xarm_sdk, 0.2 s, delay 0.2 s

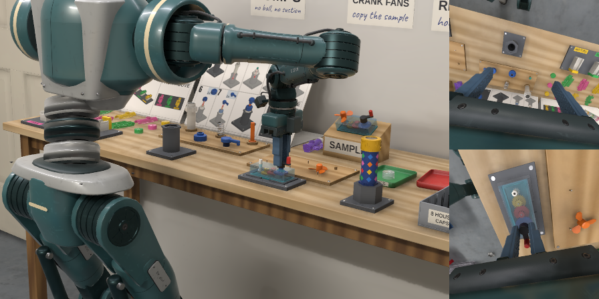R 384 -243 60, 0 0 -100, 100 0 0, 18. L 409 198 306, 0 0 -100, 0 100 0, 110. Base. Camera -1061 -1267 562, 74 62 -26, 64 -77 1
right.set_servo_cartesian([384.0, -243.1, 60.2, -179.9, 0.2, 90.1])
right.set_gripper_position(138)
left.set_servo_cartesian([409.3, 198.3, 305.6, -179.9, 0.1, -179.9])
left.set_gripper_position(850)
base.move(0.0, 0.0, 0.0)

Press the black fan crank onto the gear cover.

right.set_servo_cartesian([384.3, -243.7, 48.8, -179.8, 0.1, 90.1])
right.set_gripper_position(1)
left.set_servo_cartesian([410.1, 198.1, 305.0, -180.0, 0.0, -179.9])
